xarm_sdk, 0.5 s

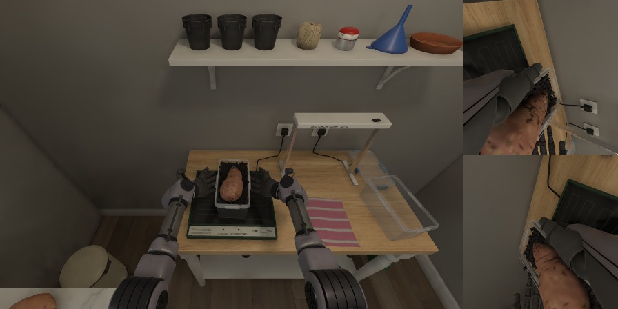R 765 -60 1008, 36 93 8, 61 -17 -78, 25, tips 56 104 74, 30 143 97, 5 143 112, -19 137 105, -44 122 85. L 766 41 1010, 40 -91 7, -61 -21 77, 25, tips 55 -104 75, 30 -143 97, 5 -146 110, -20 -140 102, -44 -121 87. Base. Head 0 46. Camera 240 0 1670, 69 0 -72, 0 -100 0
right.set_servo_cartesian([765.0, -60.0, 1008.3, -83.9, -38.7, -24.9])
right.set_gripper_position(217)
right.move_thumb(55.7, 103.7, 74.1)
right.move_index(30.3, 143.3, 97.0)
right.move_middle(5.0, 143.1, 112.0)
right.move_ring(-19.2, 136.6, 105.3)
right.move_little(-44.3, 122.1, 85.3)
left.set_servo_cartesian([766.4, 41.3, 1010.4, 84.8, -39.7, 27.0])
left.set_gripper_position(226)
left.move_thumb(55.4, -103.9, 74.6)
left.move_index(30.3, -143.2, 97.3)
left.move_middle(5.0, -145.6, 109.6)
left.move_ring(-19.5, -139.7, 102.3)
left.move_little(-44.0, -120.8, 86.7)
base.move(0.0, 0.0, 0.0)
head.move(0.1, 46.0)

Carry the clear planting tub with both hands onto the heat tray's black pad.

right.set_servo_cartesian([748.3, -97.4, 1016.6, -77.9, -37.6, -26.2])
right.set_gripper_position(205)
right.move_thumb(56.2, 103.5, 74.1)
right.move_index(29.9, 143.1, 97.3)
right.move_middle(4.0, 141.4, 113.1)
right.move_ring(-19.5, 140.5, 102.2)
right.move_little(-43.8, 122.2, 85.3)
left.set_servo_cartesian([752.1, 81.0, 1016.7, 79.5, -37.8, 28.2])
left.set_gripper_position(194)
left.move_thumb(56.2, -103.9, 74.5)
left.move_index(29.9, -143.1, 97.1)
left.move_middle(4.5, -140.1, 114.0)
left.move_ring(-19.5, -140.4, 102.2)
left.move_little(-43.6, -121.2, 86.3)
base.move(0.1, 0.0, 0.0)
